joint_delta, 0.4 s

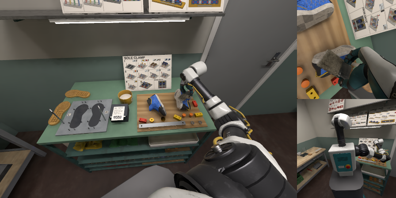R joints 17 54 90 42 -88 -10, 423 -577 144, -32 -27 -91, 94 1 -34, 45, tips 15 16 124, 24 76 125, 7 76 126, -10 43 56, -22 41 51. Torso joints 415. Base. Head -30 45. Camera 65 -47 670, 61 -35 -71, -50 -87 0

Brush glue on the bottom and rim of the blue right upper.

R497590319747557036485t502531492i498484496m499484495r500500500l500500500 B500500500 E501500
